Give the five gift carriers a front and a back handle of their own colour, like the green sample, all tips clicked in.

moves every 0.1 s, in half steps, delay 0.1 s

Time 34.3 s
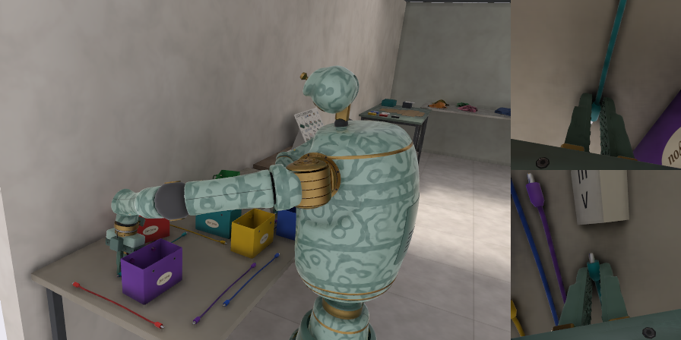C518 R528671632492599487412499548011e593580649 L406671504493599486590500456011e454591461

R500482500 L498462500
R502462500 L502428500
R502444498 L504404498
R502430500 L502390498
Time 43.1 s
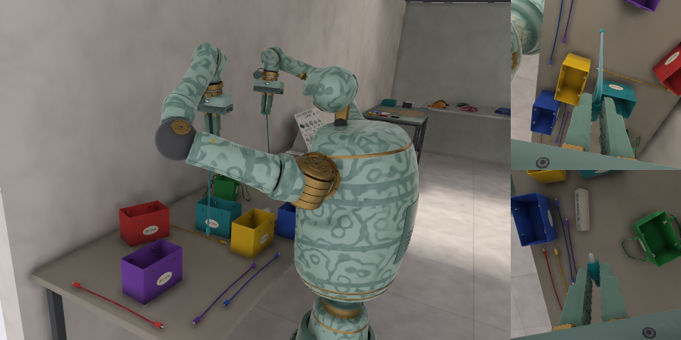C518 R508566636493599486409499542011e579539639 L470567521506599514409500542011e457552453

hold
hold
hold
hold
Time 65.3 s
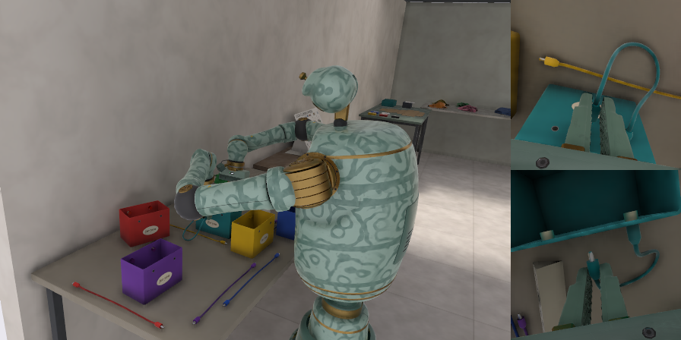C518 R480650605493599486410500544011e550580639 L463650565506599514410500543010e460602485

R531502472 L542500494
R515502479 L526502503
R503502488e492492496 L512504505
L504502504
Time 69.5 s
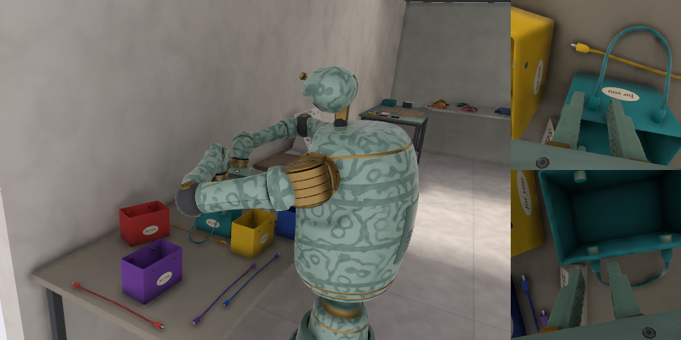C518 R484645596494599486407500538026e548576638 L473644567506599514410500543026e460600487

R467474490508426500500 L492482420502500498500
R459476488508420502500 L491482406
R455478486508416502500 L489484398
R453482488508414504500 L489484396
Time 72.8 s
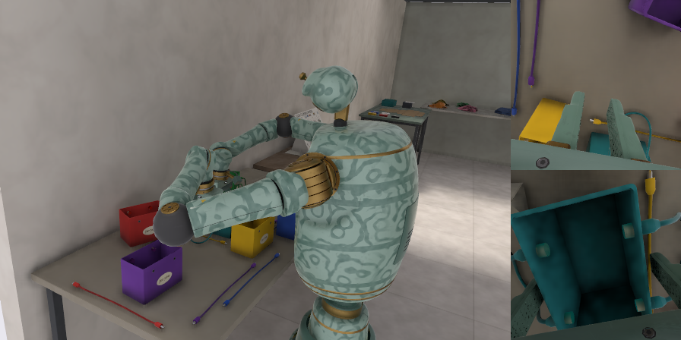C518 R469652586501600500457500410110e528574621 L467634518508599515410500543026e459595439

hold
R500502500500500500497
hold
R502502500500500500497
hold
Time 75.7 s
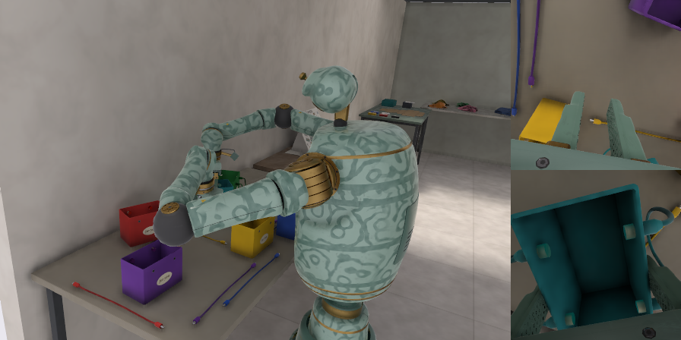C518 R460637594501600500538500408089e526565618 L467634518508599515410500543026e459595439

R467536526500418502500
R473538521498430502500
R481542517500448500500
R490546510500472500500
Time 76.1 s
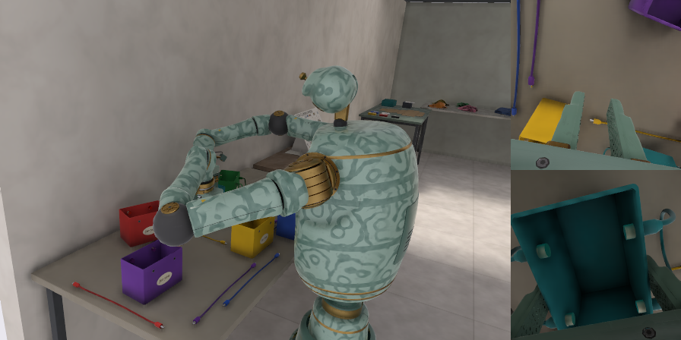C518 R453643599500600500582500442089e522572613 L467634518508599515410500543026e459595439

R496538502500488502500
R498524500
R500512500
hold
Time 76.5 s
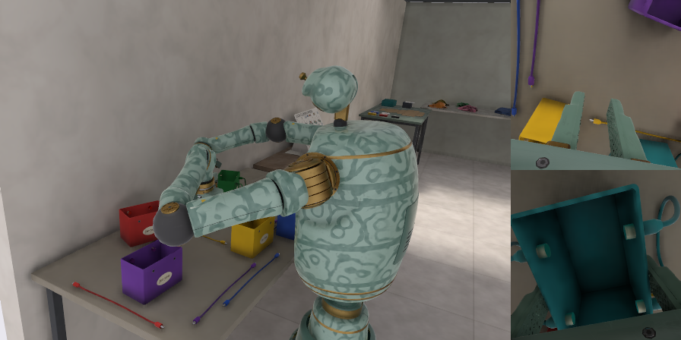C518 R451652601500600500591500459089e520577610 L467634518508599515410500543026e459595439

hold
hold
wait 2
R502508500500500500521 L500502500500500500540
L500502500500500500540
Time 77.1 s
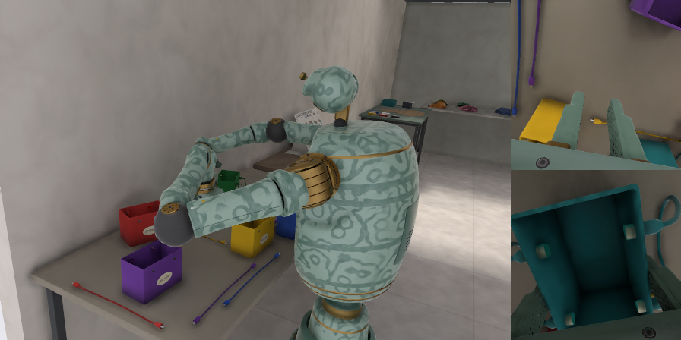C518 R451652601499600500591501459089e520577610 L467634518508599515410500543026e459595439

L500502500500500500540
L502500500500500500540
L502500500500500500533
L500502500
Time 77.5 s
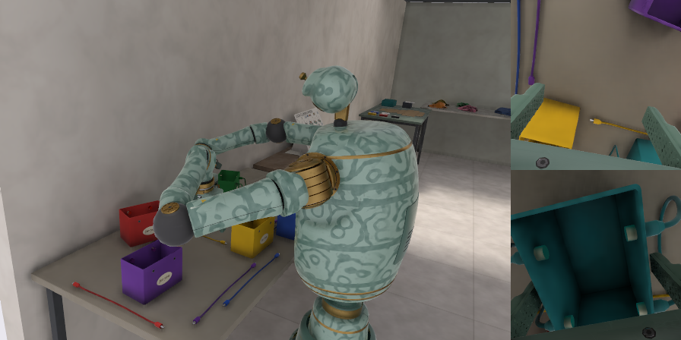C518 R451653601499600500591501459110e520578611 L467634518508599515410500543110e459595439

R500500500 L498502498
R500496500 L492502490498500500500
R502492498 L481500481498502502500
R502484498 L462500466496504502500
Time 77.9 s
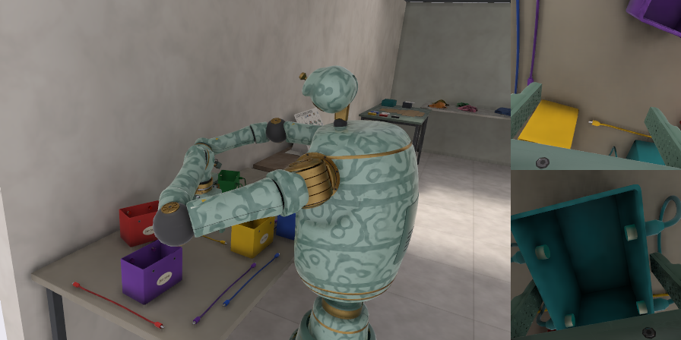C518 R451652601499600500591501459110e520577611 L465634517508599514410501544110e459595438

R500476500 L443498449494504502500
R500466500 L429498433492506504500
R502458500 L418496424490506506500
R502454500 L414496422488506507500
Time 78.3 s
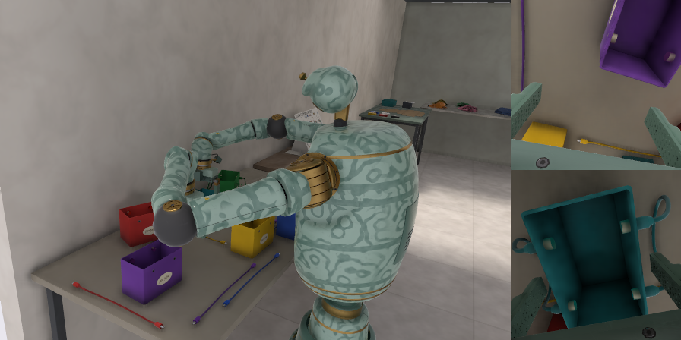C518 R451646601499600500591501459110e521574611 L451634505505599509412500547110e461590430

R502458500 L414498424490508506500
R500464500 L423498430492506506500
R500472498 L437498441492504506500
R500482498 L456498460494504504500
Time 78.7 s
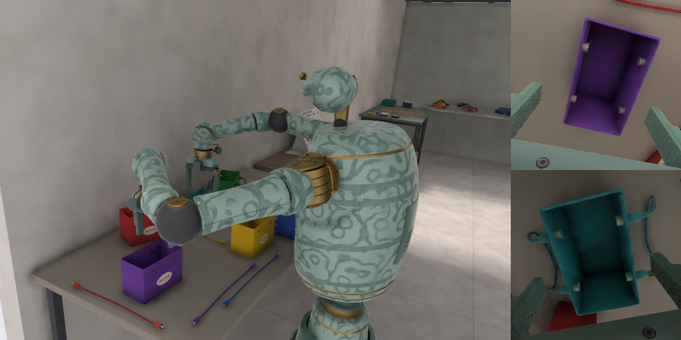C518 R451637601499600500591501459110e522568612 L433633489502600502414500551110e464585423

R500490500 L473500475496502502500
L487500489
R502500500
hold
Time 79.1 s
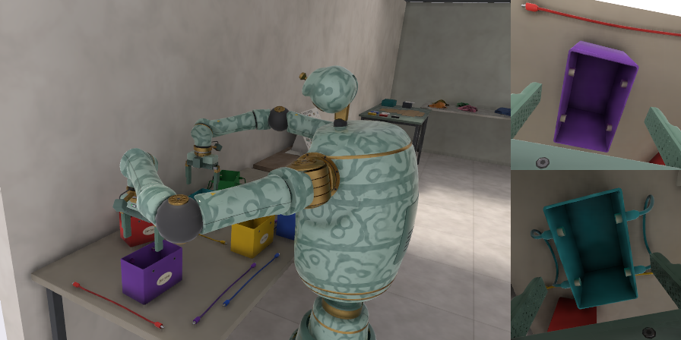C518 R451634601499600500591501459110e522566612 L428632484500600500415500553110e465583422

hold
L507508512
L513518523
L520534533500502500500
L522552537
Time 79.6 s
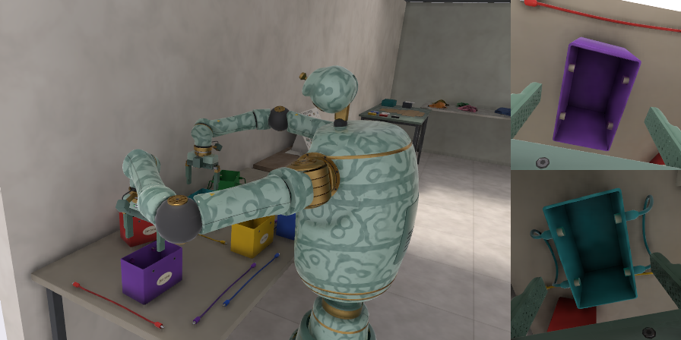C518 R451634601499600500591501459110e522566612 L429634486500600500415500553110e464584423

L515566523
L506570508
L502556500
L500536498
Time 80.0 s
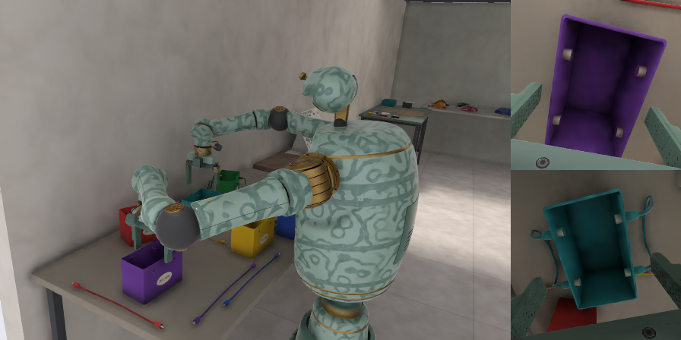C518 R451634601499600500591501459110e522566612 L432645492501600500415501553110e463591427

L502518500
L502506500
hold
hold
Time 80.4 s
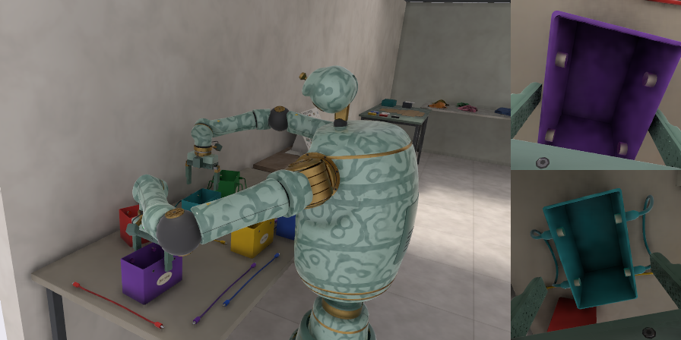C518 R451634601499600500591501459110e522566612 L432652492500600500415500553110e464593427

L500500500498500500497
hold
L502502500500500500497
hold
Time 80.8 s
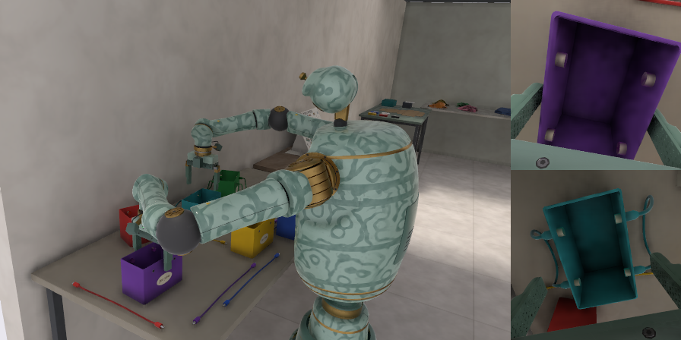C518 R451634601499600500591501459110e522566612 L432652492500600499415501553107e464593427

L502502500500500502497
hold
L500502500500500500497
hold
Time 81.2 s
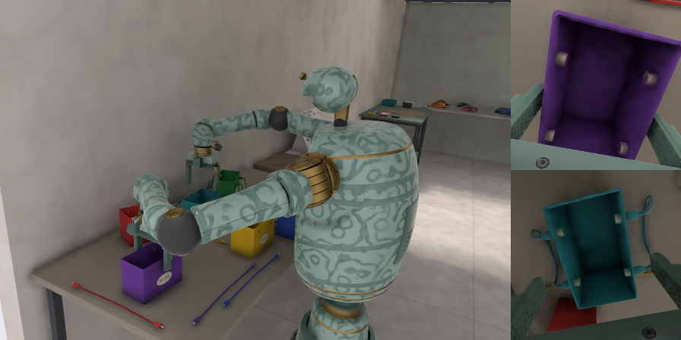C518 R451634601499600500591501459110e522566612 L432652492500600499415500553099e464593427

L502500500500500500497
L502500500
L500502500500500500497
hold
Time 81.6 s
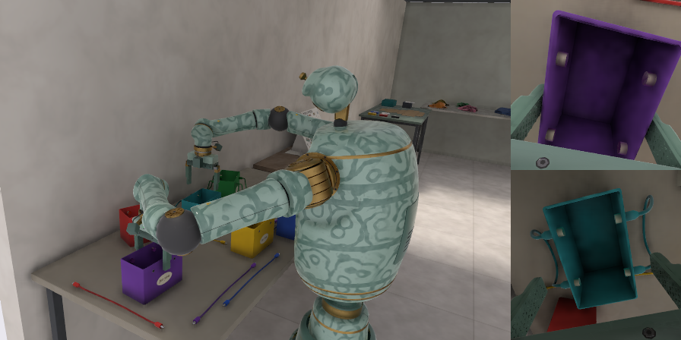C518 R451634601499600500591501459110e522566612 L432652492500600499415500553096e464593427

L502502500500500500497
hold
L502500498500500500497
hold
L500494500
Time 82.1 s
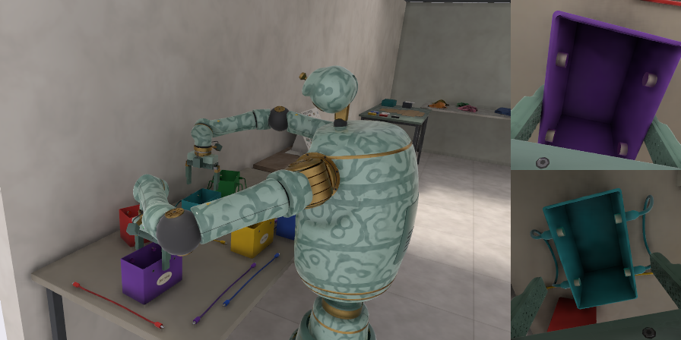C518 R451634601499600500591501459110e522566612 L432652492500600499415500553090e464593427

L500484500
L498474504500508500500
L492464508500520500500
L479452515500540500500
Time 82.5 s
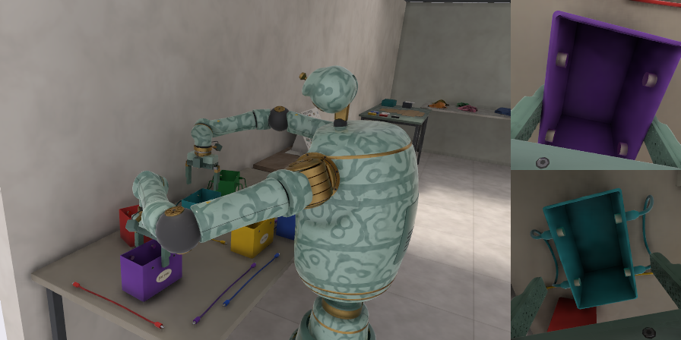C518 R451634601499600500591501459110e522566612 L432649492500600499417500555090e463591427

L465438524500560500500
L457426532500572500500
L454420534500578500500
L452422532502578500500
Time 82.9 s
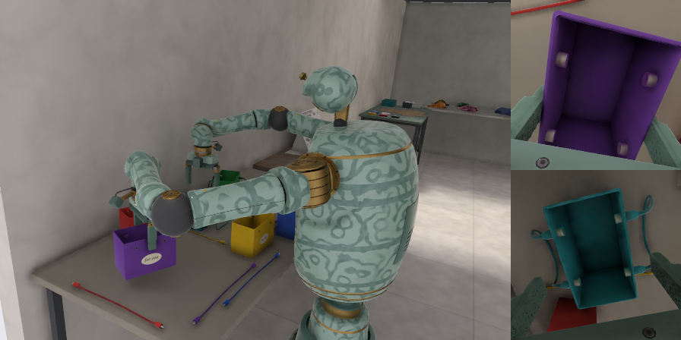C518 R451634601499600500591501459110e522566612 L425635497500600499446501584090e459584433

L457434530502570500500
L469450524500554502500
L481468515500534502500
L490482506500518500500
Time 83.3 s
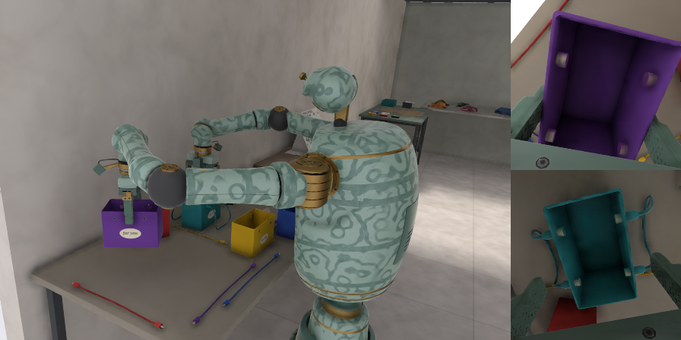C518 R451634601499600500591501459110e522566612 L416621503500600500496500600090e455574443

hold
L500500500
L502502500500500502500
L502500500
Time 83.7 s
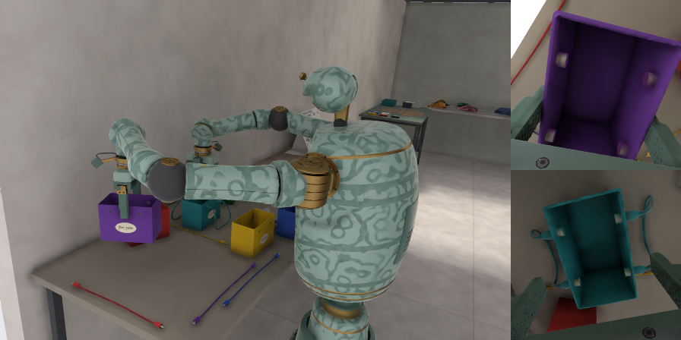C518 R451634601499600500591501459110e522566612 L414618504500600499504501600090e455572445

hold
B496499500
B485497500
B471493501
